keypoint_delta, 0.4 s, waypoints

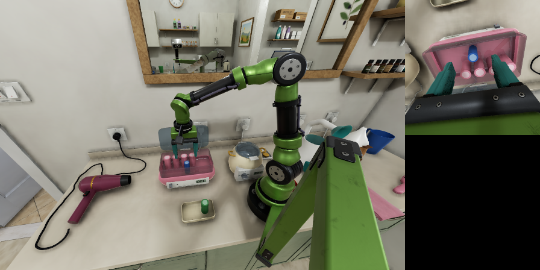R -71 381 436, 0 100 0, -99 0 -16, 71. Camera 1366, 0 55 84, 100 0 0

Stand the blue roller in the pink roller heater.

R502453484524500504478500497
